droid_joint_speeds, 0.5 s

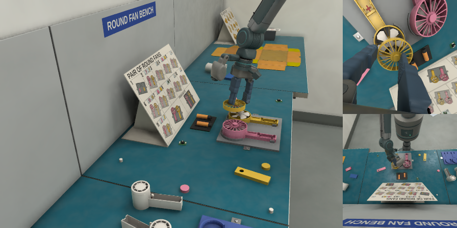R joints 12 49 102 28 26 2, 601 -74 87, 14 18 -97, 61 76 22, 52. Torso joints 256. Base. Camera 294 978 594, 43 -77 -46, -88 -47 -3

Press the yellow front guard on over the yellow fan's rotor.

[0.00, 0.00, -0.01, 0.00, 0.00, 0.00, 0.50, 0.000, -0.058, 0.000, 0.000]
